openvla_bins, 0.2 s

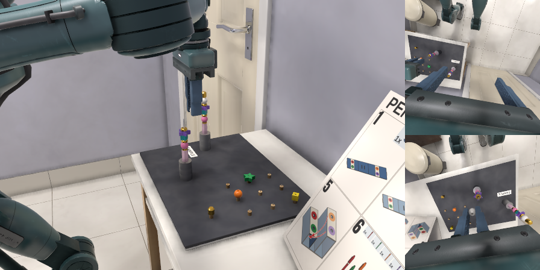R -17 -55 735, 2 91 42, -35 -38 85, 15. L -167 -308 843, 3 90 43, -32 -40 86, 110. Base. Camera 1210, -3 -90 -43

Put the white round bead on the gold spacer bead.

116 125 136 129 128 128 24 128 128 128 128 128 128 255 128 128 128
